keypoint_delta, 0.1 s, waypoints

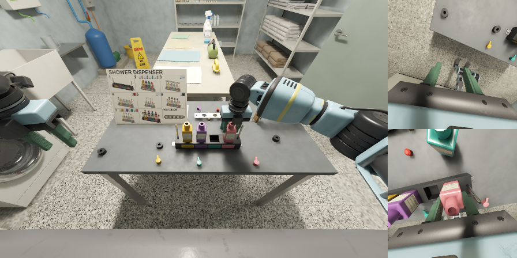R 166 437 389, 1 100 0, 100 -1 0, 44. L -357 280 200, 1 100 1, 99 -1 15, 52. Base. Head 0 48. Camera 1335, 0 74 67, 100 0 0

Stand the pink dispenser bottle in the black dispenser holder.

R500499500492501501508501499 L501500501499501498499500499 B500500500 E497497
